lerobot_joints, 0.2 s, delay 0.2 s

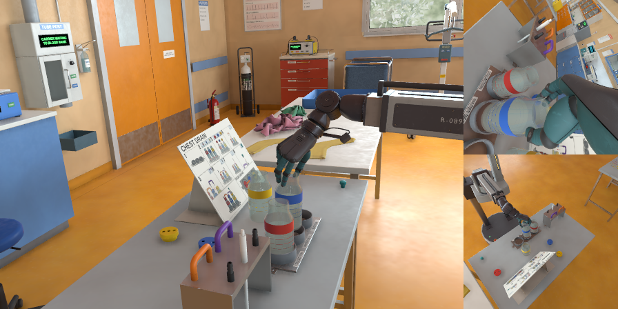R joints -5 93 23 33 -65 -88, 630 147 960, 37 -6 -93, 19 98 0, 49, tips 15 14 122, 25 78 123, 6 78 123, -8 28 65, -16 31 56. Torso joints 627. Base. Camera 120 1106 1374, 56 -77 -30, -82 -57 -6
{"j1.pos": -5.4, "j2.pos": 92.7, "j3.pos": 23.4, "j4.pos": 33.4, "j5.pos": -65.3, "j6.pos": -88.0, "grip.pos": 53, "thumb_x.pos": 15.2, "thumb_y.pos": 13.5, "thumb_z.pos": 122.3, "index_x.pos": 24.5, "index_y.pos": 78.2, "index_z.pos": 122.9, "middle_x.pos": 6.3, "middle_y.pos": 77.5, "middle_z.pos": 122.6, "ring_x.pos": -8.2, "ring_y.pos": 28.4, "ring_z.pos": 65.1, "little_x.pos": -16.5, "little_y.pos": 30.6, "little_z.pos": 56.1, "t1.pos": 627.2, "forward.pos": 0.0, "left.pos": 0.0, "turn_left.pos": 0.0}

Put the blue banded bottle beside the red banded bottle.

{"j1.pos": -5.5, "j2.pos": 92.4, "j3.pos": 27.2, "j4.pos": 33.2, "j5.pos": -65.8, "j6.pos": -87.6, "grip.pos": 37, "thumb_x.pos": 16.4, "thumb_y.pos": 38.6, "thumb_z.pos": 116.0, "index_x.pos": 22.8, "index_y.pos": 64.1, "index_z.pos": 121.0, "middle_x.pos": 6.0, "middle_y.pos": 64.1, "middle_z.pos": 118.9, "ring_x.pos": -8.3, "ring_y.pos": 28.5, "ring_z.pos": 63.5, "little_x.pos": -16.1, "little_y.pos": 30.5, "little_z.pos": 56.8, "t1.pos": 627.2, "forward.pos": 0.0, "left.pos": 0.0, "turn_left.pos": 0.0}
